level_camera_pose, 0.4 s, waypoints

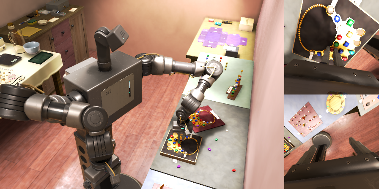R -124 802 549, 0 100 0, -66 0 -75, 110. L 235 1163 1121, 0 100 0, -100 0 9, 12. Camera 1206, 0 60 80, 100 0 0
R469701387500600500434500425110 L559791530500600500400500509012

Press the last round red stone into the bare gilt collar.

L559791530500600500400500509000
